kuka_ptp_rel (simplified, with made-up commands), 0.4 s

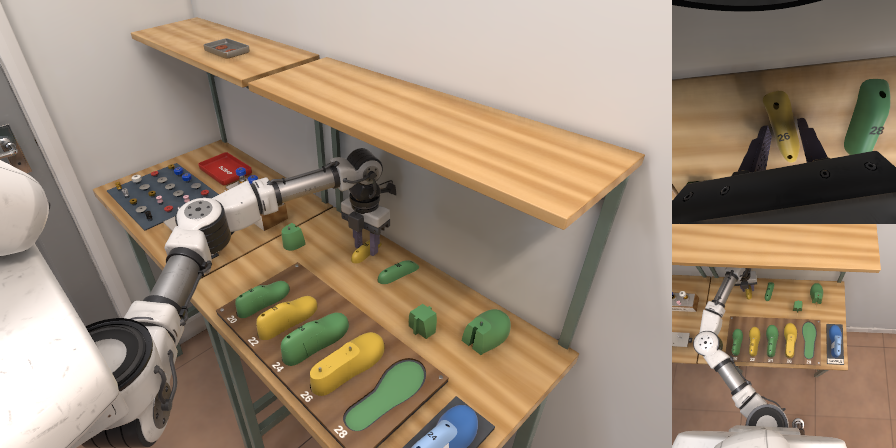R joints -48 97 91 66 -97 -92 -26, 859 159 17, 0 0 -100, 13 -99 0, 38. Torso joints 519. Base. Camera 228 -512 765, 51 63 -59, 75 -66 -6

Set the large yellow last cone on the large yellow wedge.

PTP_REL {A1 0.05, A2 0.08, A3 0.64, A4 -0.03, A5 -0.39, A6 0.52, A7 0.06}
GRIP(31.8)
